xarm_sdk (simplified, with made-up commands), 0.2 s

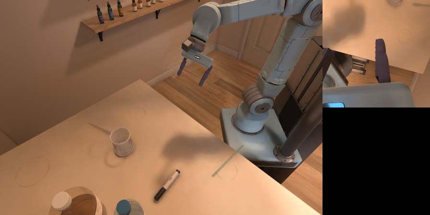R 419 126 312, 43 47 -77, 90 -26 34, 72. Base. Camera 425 676 718, 9 -68 -72, -100 -7 -6
arm.set_servo_cartesian([418.6, 125.8, 311.8, 156.1, -32.8, 87.2])
arm.set_gripper_position(850)
base.move(0.0, 0.0, 0.0)

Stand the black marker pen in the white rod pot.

arm.set_servo_cartesian([418.9, 126.1, 311.5, 156.1, -32.8, 87.2])
base.move(39.4, -39.2, 5.3)
